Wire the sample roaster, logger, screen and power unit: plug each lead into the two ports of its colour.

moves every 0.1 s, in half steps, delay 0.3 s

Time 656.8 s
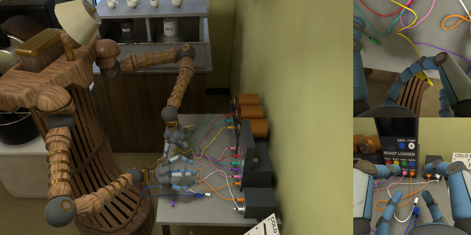C539 R507784488598512516503571430076t500452679i548500679m500548679r452500679e385728399 L494797547515598515572500431000t500507661i623500673m501492661r377500673e506693630

R475536598501470498500 L559498571t499481482i498500501m503529468r502500501
R475536598501468498500 L559500571501500498500t499481481i497500502m503530467r503500502
R475536598500468496500 L558498568t498481481e480492561
R475536598500470496500 L555498565t498481482i497500501m503530468r503500501e480488550
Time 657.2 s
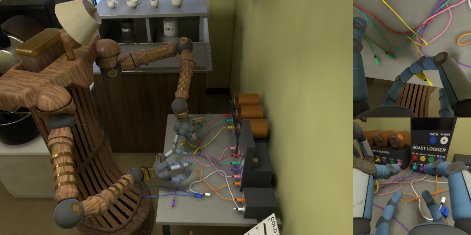C539 R501792511592509538521571433076t500452679i548500679m500548679r452500679e389737403 L507797562514598514571500429000t500507661i621500674m501492661r379500674e503690647

R476536596501470498500 L545498557t498480480i497500501m503531465r503500501
R477534593501470498500 L533498540t498481481m503531466
R479530578501476498500 L516498522t499484484i496500502m504527472r504500502
R485520555500484500500 L505498509t498487488i492500503m504523478r508500503
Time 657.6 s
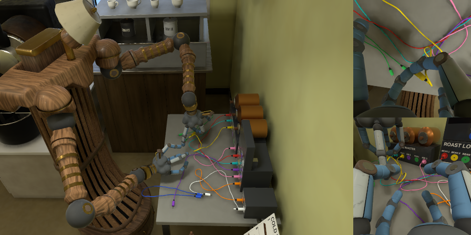C539 R495800533582506558537571440076t500452679i548500679m500548679r452500679e396747408 L520797577515598515571500429000t500507661i618500676m501492661r382500676e498689661

R491510531500490500500 Lt498490491m504518483r507500503
Lt499491492i498500501m505517485r502500501
R497498501500498500500 Lt498491492i502500499r498500499
R498498499 L498498499t498491492i504500499r496500499
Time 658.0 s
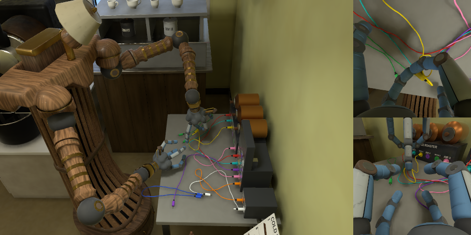C539 R492806548572505569547571447076t500452679i548500679m500548679r452500679e403753414 L524797581515598514571500429000t500507661i612500678m501492661r388500678e496688666

Lt498491492r497500499
Lt500489491i503500499m494517485r497500499
Lt500487489m494520482
L496498498t500485486m494524477
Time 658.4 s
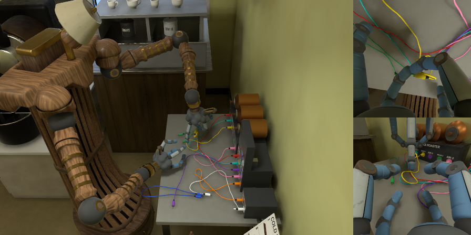C539 R491806549571505571547571447076t500452679i548500679m500548679r452500679e404753415 L523797581515598515571500429000t500507661i613500678m506493661r387500678e496688666

Lt500482484m494527473
L498498499t500480481m494530469
Lt500478478m494532464
Lt500479479i497500501m494532465r502500501
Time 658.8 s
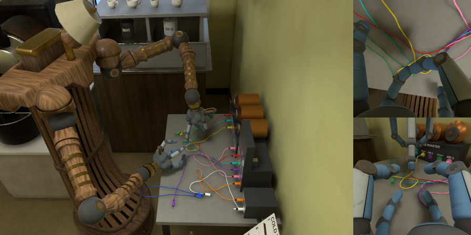C539 R491806549571505571547571447076t500452679i548500679m500548679r452500679e404753415 L523797581515598515571500429000t500506661i615500677m506493661r385500677e496688666

Lt500484484i492500503m494526473r508500503
Lt500488488i491500503m494521479r509500503
Lt500492491i491500503m494516484r509500503
Lt500495494i491500503m494511489r509500503
